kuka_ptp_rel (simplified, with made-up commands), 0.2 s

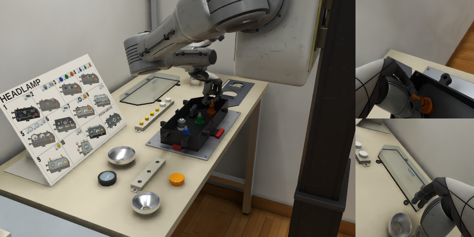R joints 25 82 -57 77 127 -27 -55, 524 -636 84, 0 0 -100, 90 43 0, 71, tips 12 8 134, 26 94 136, 7 94 136, -11 44 71. L joints 65 -12 -93 73 74 -40 -19, 338 -350 63, 0 0 -100, 43 90 0, 0, tips 18 -39 122, 19 -61 124, 7 -48 69, -11 -45 62. Torso joints 891. Base. Camera -113 905 694, 38 -80 -47, -90 -43 -1

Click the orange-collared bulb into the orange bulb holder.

L: PTP_REL {A1 -0.12, A2 -0.12, A3 -0.07, A4 -0.23, A5 0.02, A6 0.07, A7 -0.15}
